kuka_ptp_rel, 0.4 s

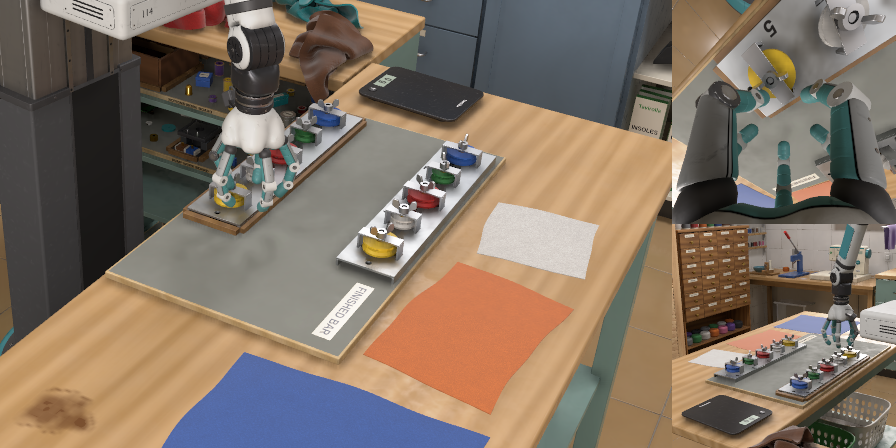R joints 19 35 120 0 25 -27, 475 -144 76, 0 0 -100, 99 14 0, 70, tips 0 -40 146, 42 -14 147, 26 36 146, -26 36 147, -41 -14 147. Torso joints 806. Camera 1429 -1388 997, -45 72 -53, 82 57 7

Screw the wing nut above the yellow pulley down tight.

PTP_REL {A1 -1.89, A2 -2.01, A3 4.64, A4 0.00, A5 -2.61, A6 1.90}
GRIP(72.3)
SET_thumb({thumb_x 0.0, thumb_y -1.1, thumb_z 0.2})
